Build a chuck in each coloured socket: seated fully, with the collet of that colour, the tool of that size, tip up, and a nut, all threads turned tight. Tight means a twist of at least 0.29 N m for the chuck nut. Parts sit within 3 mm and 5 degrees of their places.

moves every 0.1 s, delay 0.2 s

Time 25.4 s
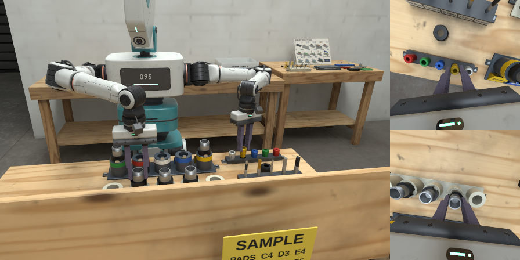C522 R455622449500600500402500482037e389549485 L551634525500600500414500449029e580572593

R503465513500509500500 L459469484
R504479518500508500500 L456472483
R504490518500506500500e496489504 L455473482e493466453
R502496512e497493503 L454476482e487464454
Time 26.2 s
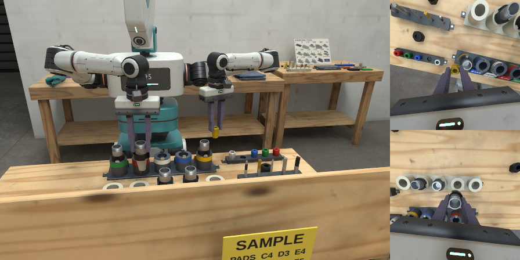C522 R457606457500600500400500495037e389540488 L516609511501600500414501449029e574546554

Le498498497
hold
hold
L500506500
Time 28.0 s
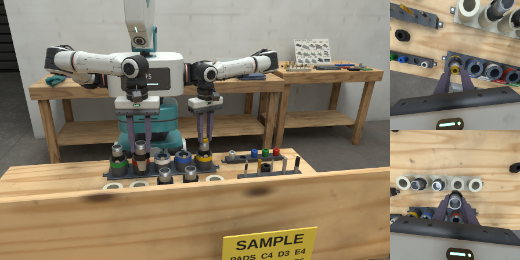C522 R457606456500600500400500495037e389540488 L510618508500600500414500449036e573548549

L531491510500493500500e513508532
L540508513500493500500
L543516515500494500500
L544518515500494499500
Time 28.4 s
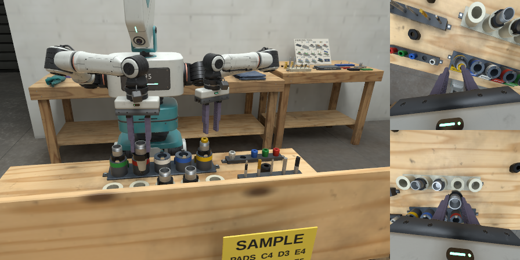C522 R457606457500600500400500495037e389540488 L520612511500600500419500442039e579553563

L544518514501494499500
L544518514501494499500
L544518514500493499500
L544518514500494499500
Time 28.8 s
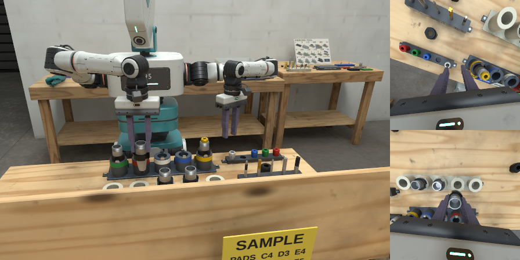C522 R457606457500600500400500495037e389540488 L540620518499600500424500435039e582565582

L544518515500494499500
L543518514500494499500e493520529
L542517514500494499500
L540516513500494499500
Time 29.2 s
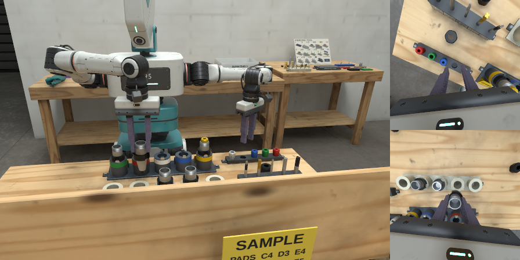C522 R457606457500600500400500495037e389540488 L559628524499600500431500427039e579575597

L533513511500495499500
L524510507500497499500
L513505504500498499500
hold
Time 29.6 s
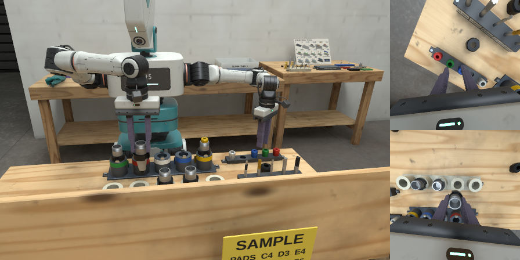C522 R457606457500600500400500495037e389540488 L575635529499600500437500422039e577578604

hold
hold
R503498511500506500500 L500507499
R506498523500511500500 L500514498
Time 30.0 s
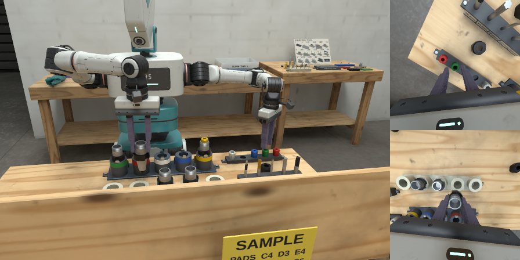C522 R457606457500600500400500495037e389540488 L577636530500600500438500421039e577578604

R507498532500514500500 L500514500e499504501
R508498537500517500500 L499511501
R509499539500518500500 L499507500
R509499540500519500500 L500504500500500500461
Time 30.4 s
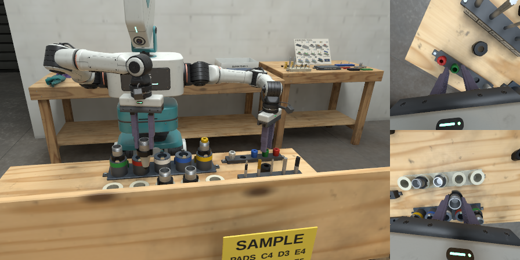C522 R460606467500600500401500512037e388537489 L577641529500600500438500422039e577579604

R509499540501519500500 L500502500
R510498539501519499500e506486508
R509498539500518499500e508485510
R508499537500518500500e510487509
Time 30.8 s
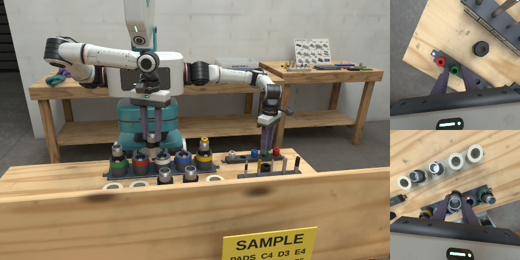C522 R464607485500600500408500540037e390531492 L577643529500600500438500422032e577579604

R507499531500515500500e510489508
R505498522500511500500e507491506
R502498512e504496503
Re501498501
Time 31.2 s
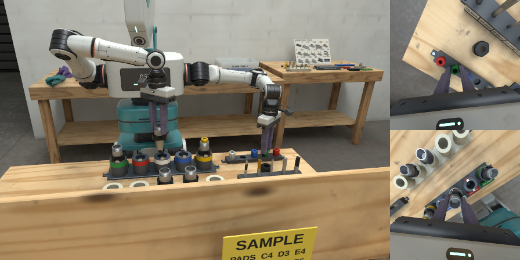C522 R467607499500600499421500561037e393526496 L577643529500600500438500422028e577579604

hold
hold
R501505500500501500500 L500487500
R502514501 L498473500
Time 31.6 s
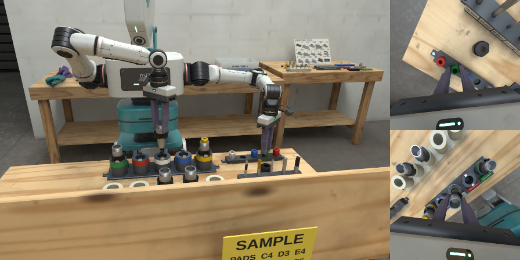C522 R467607501500600500422500563037e394526496 L577643529500600500438500422028e577579604

R500522501 L490465497
R500526501 L479463495
R499528500 L467470493
R500526500e505510496 L458480491
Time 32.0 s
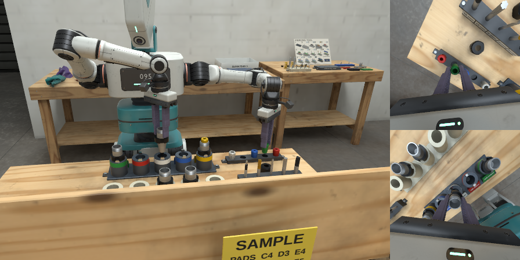C522 R468615502500600500423500564037e396530494 L574631528500600500438500421028e578577602

R500519500e504507497 L454485489
R500512501e503505498 L453485489
R500508501e502503499 L453485489
R500505500e501502499 L453485489
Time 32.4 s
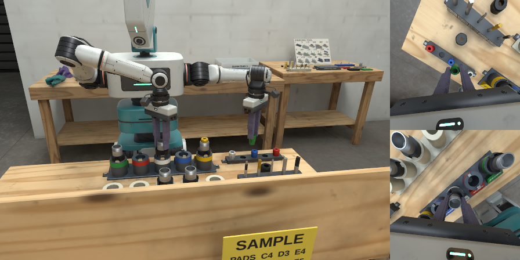C522 R468626501500600500423500564037e398534492 L556622524501600500438501422028e581571591

L454485489
R500500500 L456487490
L464490492
L474492494
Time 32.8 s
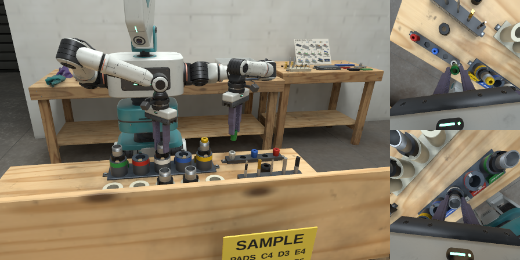C522 R468628502500600500423500564037e398535492 L535615520501600500438501422028e581560575

L486495496
hold
hold
hold
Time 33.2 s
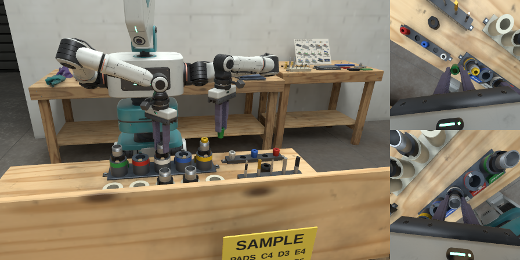C522 R468628501500600500423500564037e398535492 L526613518501600500438501422028e580556568

hold
R500501500500500500521
R500500500
hold
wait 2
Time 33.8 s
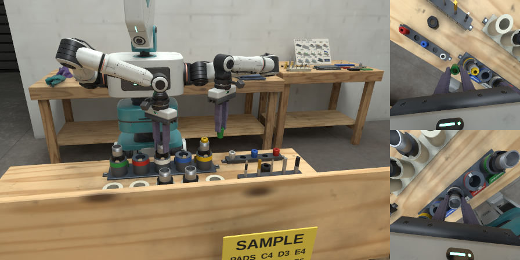C522 R468628502500600500423500564044e398535492 L526613518500600500438500422028e580557568

R500498500
R500493500
R500487500
R500482500
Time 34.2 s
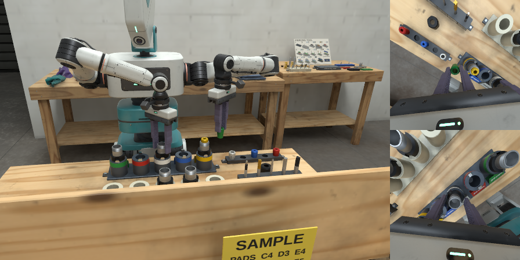C522 R468627502500600500423500564058e398534492 L526613518500600500438500422028e580557568

R498477499 L498498500e499496499
R489470496 L489491498e496488490
R478467492 L478484495e493481480
R465479486 L465483492e487474468
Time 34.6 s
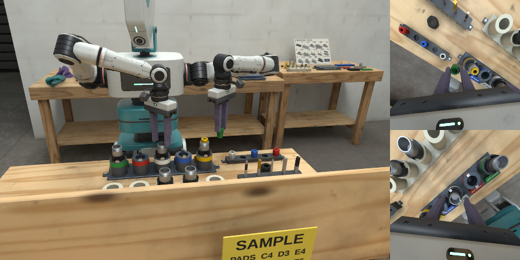C522 R466616501500600500423500564058e393530494 L524611517500600500438500421028e579554567

R455493481e454498502 L456487489e481471460
R451500479e451502503 L451493488e476472456
R451500480e451506505 L449498489e472475456
R451500481e452508507 L449500489e467478458
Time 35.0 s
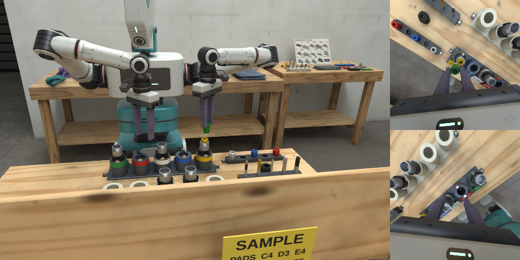C522 R448611493500600500423500564058e374529495 L506606513501600500438501422028e571542549

R451500480e454509510 L449501488e464481460
R451500480e456511513 L449502488e461484463
R451500480e458512515 L449502488e458488466
R451500480e461513517 L450502488e457491469
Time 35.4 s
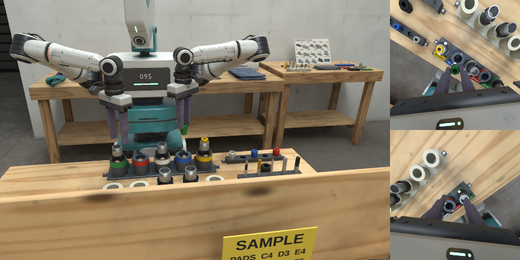C522 R429611485501600500423500564058e358532498 L486606509501600501438501422028e559535535

R452500480e464513518 L450502488e456493473
R452500480e468514519 L449502488e454495475
R451500480e471514519 L449501488e453497479
R451500480e474514519 L450501488e453499483
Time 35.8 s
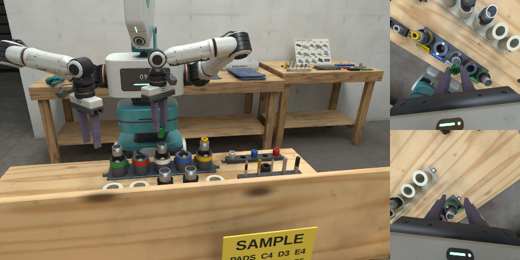C522 R404611476500600500423500564058e336539507 L461607503501600501438501422028e533530518

R452500480e477514518 L450502488e453501486
R452500480e481513516 L451502488
R454500481e485511514 L453501488
R463500485e489507512 L461501490
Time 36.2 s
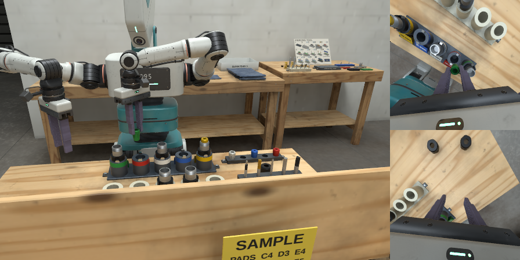C522 R383611467500600500423500564058e326546516 L439608498501600501438501421028e511530511

R473500489e493505508 L472500493
R486499494 L487499496
L497500498
hold
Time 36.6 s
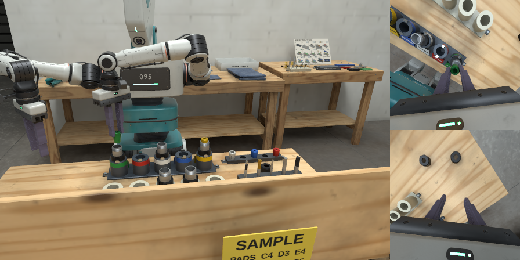C522 R370611462500600500423500564058e322549519 L426608495501600500438501422028e499532510

hold
L500499500
R500500500
L500503500
L500510499
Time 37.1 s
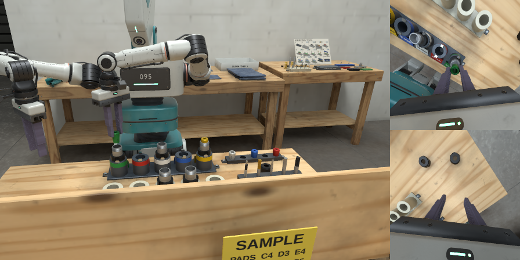C522 R370611462500600500423500564058e322549519 L426609495500600500438500422028e499532510

L500518499
L500523500
L500522500
L500516500
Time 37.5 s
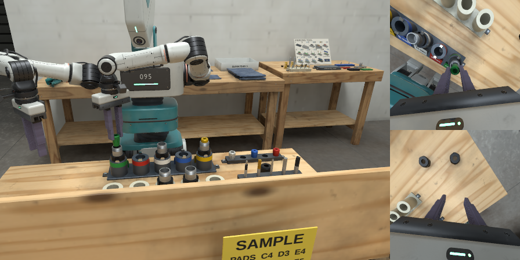C522 R370611462500600500423500564058e322548519 L426614494500600500438500421028e498535509

L500509500
L500504500
hold
hold
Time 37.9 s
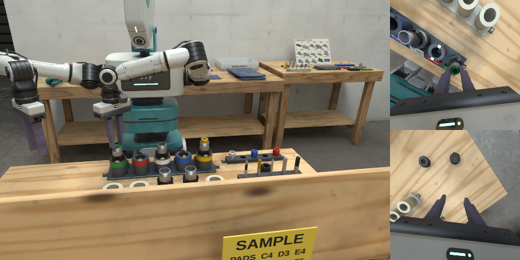C522 R370611462500600500423500564058e322548519 L426620494500600500438500422028e498537508

L500500500500500500510
L500497500
L500484500
L503471500
L517467499
L531471498500500500489
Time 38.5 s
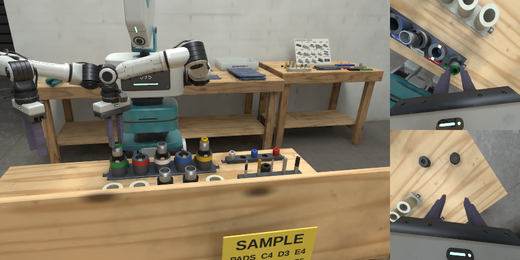C522 R370611462500600500423500564058e322548519 L426616494500600500438500422038e499535509

L544484498e542489508
L552496497500499500500
L555502497
L556503497
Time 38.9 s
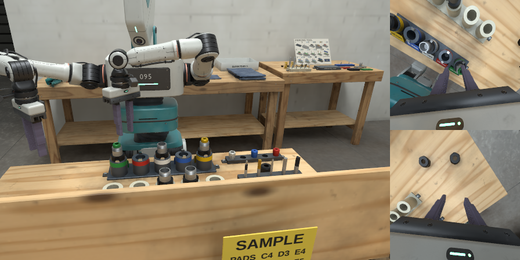C522 R370611462500600500423500564058e322549519 L441606494499600499438499421038e517530512

L556504497
L555504497501499499500e544505519
L554503497
L555503497
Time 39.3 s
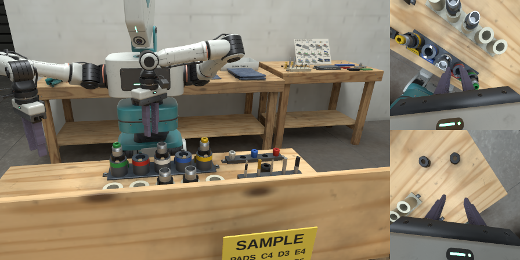C522 R370611462500600500423500564058e322549519 L463607492499600499439499421027e534533517

L555504497
L555504497500499499500
L555503497e532511529
L555503497e528511530
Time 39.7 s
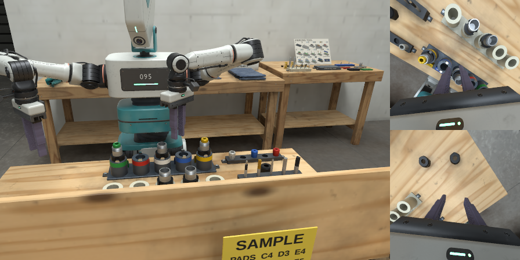C522 R370611462500600500423500564058e322549519 L490609491499600500439499420027e558539531

L555503497e525513529
L555503496e522514528
L555503496500499499500e519514527
L555504497e516514525
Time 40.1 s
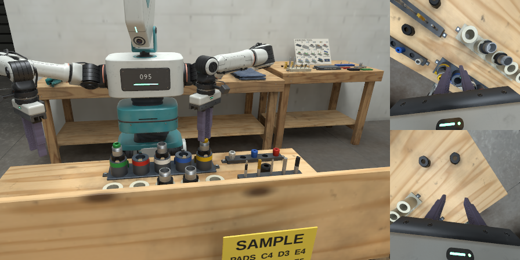C522 R370611462500600500423500564058e322549519 L515610489499600500440499420027e570545544

L554503497e513512523
L555503497500499499500e510510520
L555503497
L555503497
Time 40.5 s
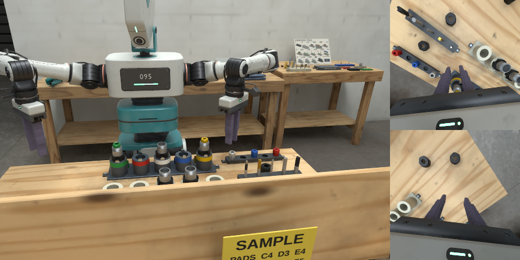C522 R370611462500600500423500564058e322548519 L539612488499600500441500420027e576551555

L555504496
L554504496
L552508497500499499500
L549513497
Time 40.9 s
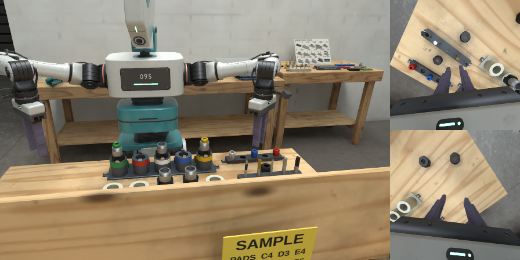C522 R370611462500600500423500564058e322548519 L564614487499600500441500419027e578555560

L538517497
L524518498e500502499
L511512498
hold
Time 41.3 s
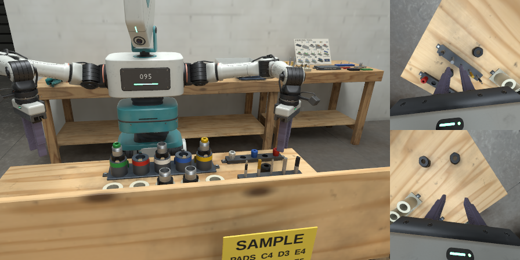C522 R370611462500600500423500564058e322549519 L583620486499600500442500419027e579557560

L500500500
L500500500
L500502500
L499513499
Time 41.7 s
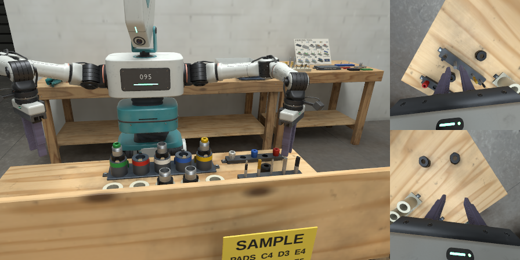C522 R370611462500600500423500564058e322549519 L585622485500600500442500419027e579557560

L500525499
L500533499
L500535500
L500526500
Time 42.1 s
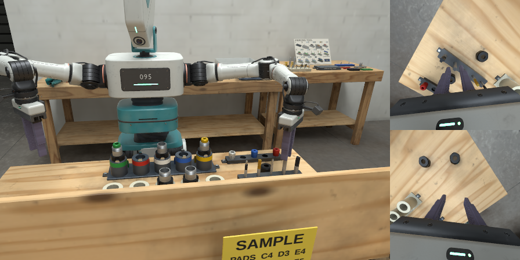C522 R370611462500600500423500564058e322549519 L585629485500600500442500419027e579560560

L500514500
L500505500
hold
hold
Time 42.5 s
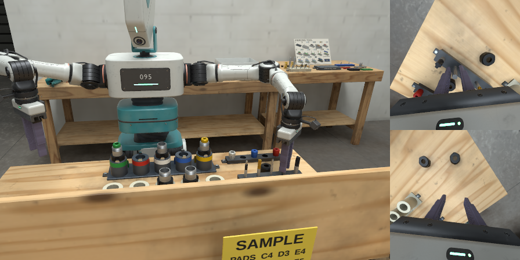C522 R370611462500600500423500564058e322549519 L585639485500600500442500419027e579562559

L499500500500500500473
hold
L500500500
hold
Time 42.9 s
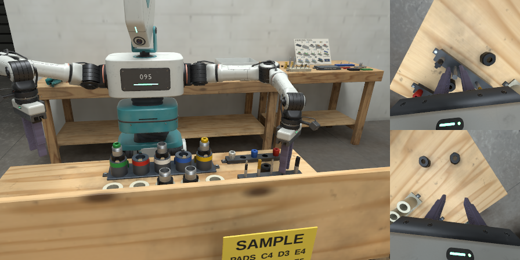C522 R370611462500600500423500564058e322549519 L584639485500600500442500419027e579562559

hold
hold
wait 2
L500493500
L500485500
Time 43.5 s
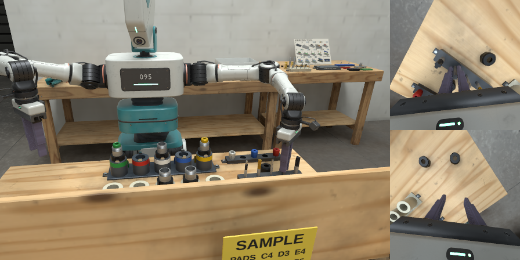C522 R370611462500600500423500564058e322549519 L584639485500600500442500419014e579562559

L500478500
L499472500
L495461500e499488501
L489454501e498485500
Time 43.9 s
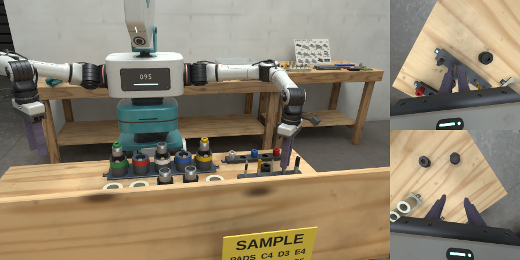C522 R370611462500600500423500564058e322549519 L584632485500600500442500419014e579560560

L477456501e497485499
L465465502
L455479503
L449490503
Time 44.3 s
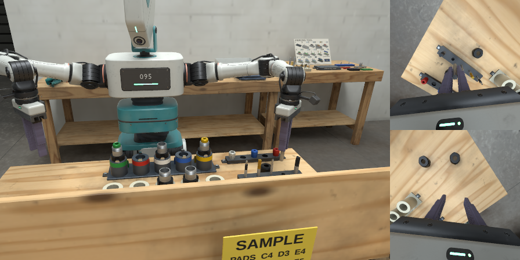C522 R370611462500600500423500564058e322549519 L577613486500600500442500419014e578554560

L447496503
L447497503
L447497503e494490487
L446497503e492488484
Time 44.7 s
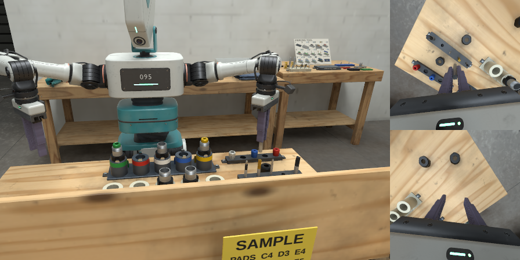C522 R370611462500600500423500564058e322549519 L555609487501600500442501419014e577552557

L446497503e491488483
L447497503e488488479
L447496503e485486477
L447497503e482485475
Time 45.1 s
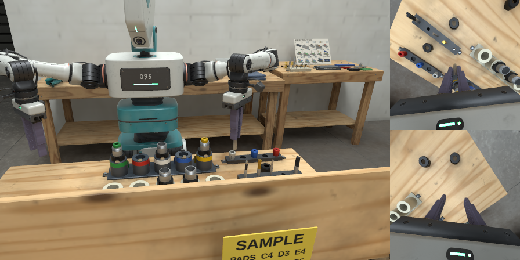C522 R370611462500600500423500564058e322548519 L531608489501600500442501419014e572546549

L447497502e480485474
L447497503e476485473
L446497503
L447496503
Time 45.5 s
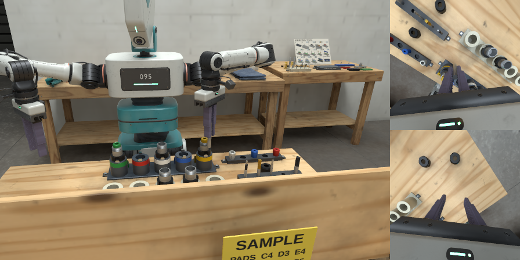C522 R370611462500600500423500564058e322548519 L507606490501600500442501419014e563539537

L447496503
L447497503e464486476
L447497503
L447496503
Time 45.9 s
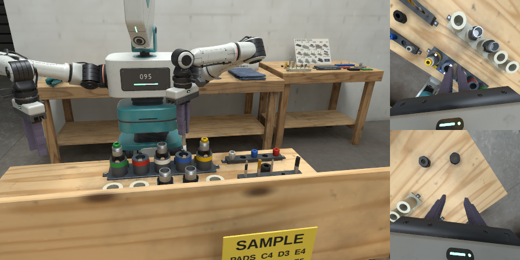C522 R370611462500600500423500564058e322548519 L484605491501600500442501419014e547533525

L447496503
L447497503e456492484
L447497503e453493487
L447497503e454495490
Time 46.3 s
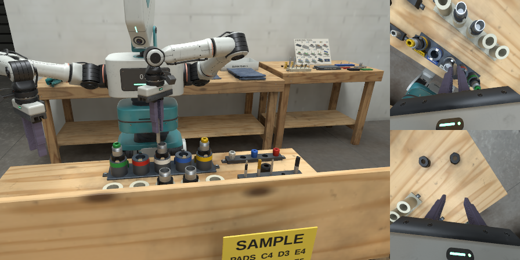C522 R370611462500600500423500564058e322548519 L460603493501600500442501419014e528529516

L448497503e454498493
L451497502e455500495
L459498502e463501498
L470499502
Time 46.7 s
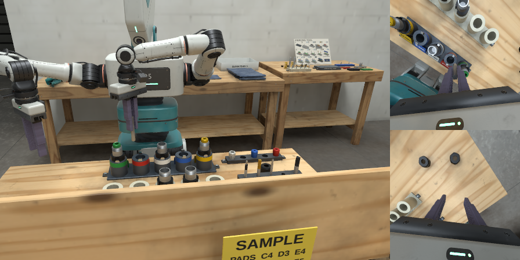C522 R370611462500600500423500564058e322548519 L437602494501600500442501419014e506528512

L484500501
hold
hold
hold
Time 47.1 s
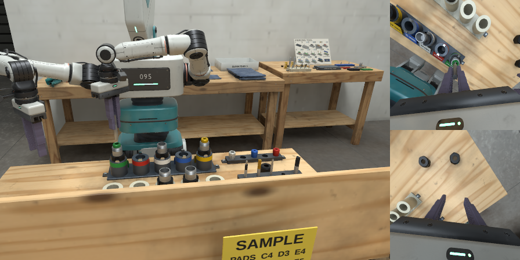C522 R370611462500600500423500564058e322548519 L426602495501600500442500419014e498529512

hold
hold
L500505499
L500511498
